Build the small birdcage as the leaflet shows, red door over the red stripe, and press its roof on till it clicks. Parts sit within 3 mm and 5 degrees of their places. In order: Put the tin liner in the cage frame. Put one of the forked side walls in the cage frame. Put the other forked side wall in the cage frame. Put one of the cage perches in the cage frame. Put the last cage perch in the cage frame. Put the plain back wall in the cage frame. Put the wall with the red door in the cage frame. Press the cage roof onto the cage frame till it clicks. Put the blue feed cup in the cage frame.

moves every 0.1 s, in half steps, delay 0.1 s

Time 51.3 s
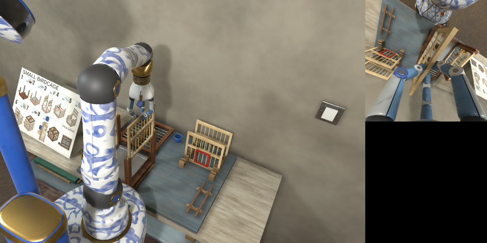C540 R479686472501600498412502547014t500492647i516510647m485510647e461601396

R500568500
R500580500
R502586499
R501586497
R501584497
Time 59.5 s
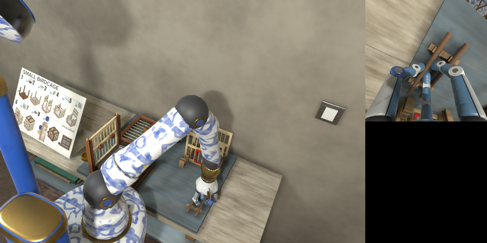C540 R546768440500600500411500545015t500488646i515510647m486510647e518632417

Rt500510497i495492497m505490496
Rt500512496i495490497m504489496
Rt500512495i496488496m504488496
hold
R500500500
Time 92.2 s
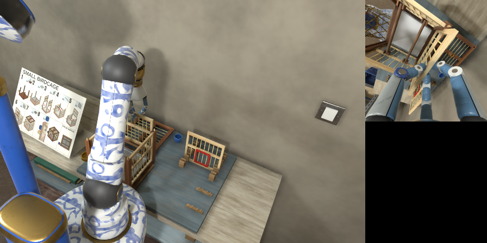C540 R468711504499600499545502589014t500492647i515510648m484510647e467613430

R502562499
R499542498
R499524498
R500510500
R500504500
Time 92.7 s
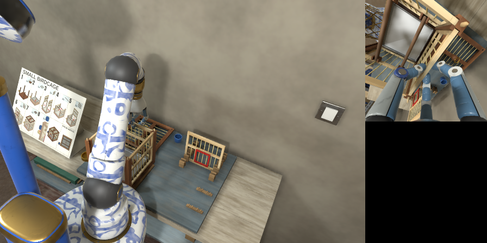C540 R468724503499600499545501589014t500492647i515510648m485510647e468616435

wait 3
Rt500507497i500499500m500499500
Rt500501500i499500500m501500500
Rt500499500i501500500m499500500
Rt500498500i502499500m498499500
Rt500498500i503500500m497500500
Rt500497500i503501500m497501500
Rt500487499i508503499m492503499
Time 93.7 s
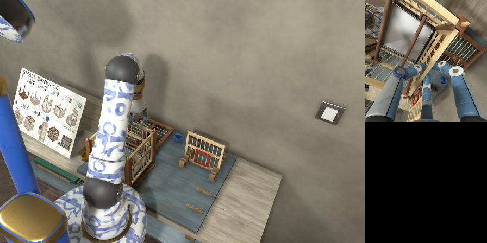C540 R468724503499600499545501589018t500489648i516512648m483512648e468616435

Rt500486499i508503499m491503499
Rt500490499i505501499m494502499
Ri500499500m499500500
Ri497498499m502498500
Rm504498500
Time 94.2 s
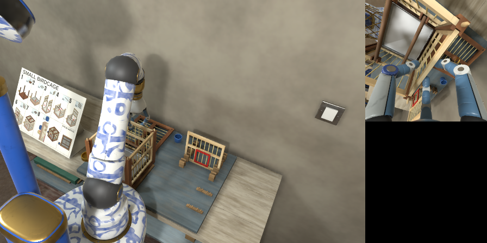C540 R468724503499600499545501589037t500476647i523514647m476514647e468616435

Rm503498500
R502500503
Ri500499500
R503500505
hold
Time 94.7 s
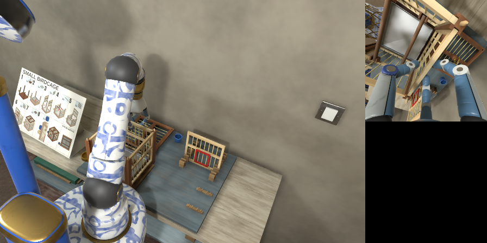C540 R469724504499600499545501589033t500476647i521512646m479512647e468617436

hold
hold
R500480500t500502499i498499499m503498499
R502462499t500506498i493496497m508495497
R515450498t500502499i498499499m503498499
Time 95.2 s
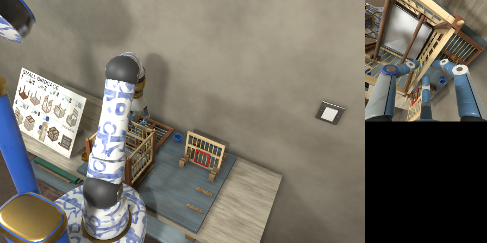C540 R469721504499600499545501589030t500477646i520511646m480511646e468617435

R535446496t500505498i493496497m507496497
R565450493t500497501i503502502m496502502
R591458490
R605468486
R607476485t500499501
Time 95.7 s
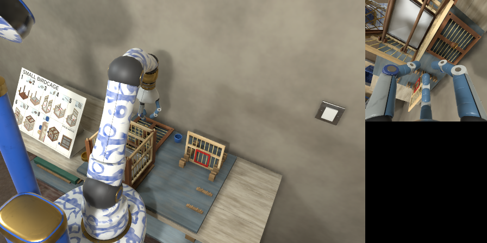C540 R484709502498600500545501589027t500477646i519511646m482510646e471613430

R608484484499500498500
R610492483
R610502483
R609510481
R609518481
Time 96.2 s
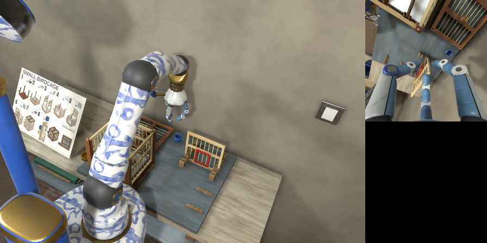C540 R512707498498600499545502589029t500477647i520511646m480511647e481615428

R609522481
R607526485
R603530487
R589538491
R569542493
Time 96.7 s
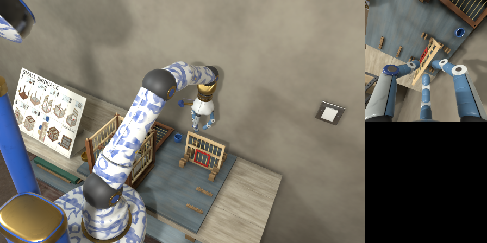C540 R540714493498600499545502589029t500477647i520511646m480511647e494622432

R541540495
R518532499
R504518500
hold
hold
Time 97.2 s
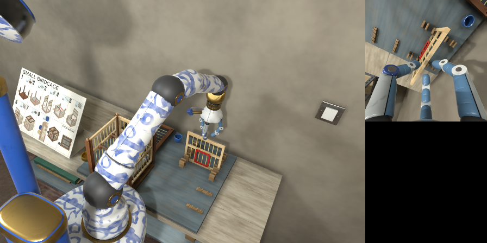C540 R548722493499600499545501589029t500477647i520511646m480511647e501629434

hold
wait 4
R499512498e508504498
R497524499
R498532501
R499532503
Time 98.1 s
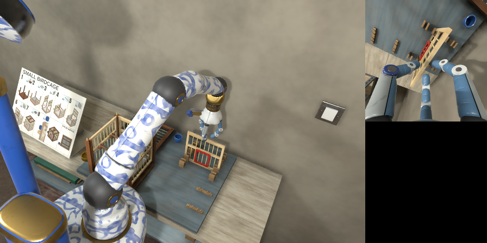C540 R547724492499600499545501589029t500477647i520511646m480511647e501629434

R500524500
R502514499
R499506498
hold
R500500500
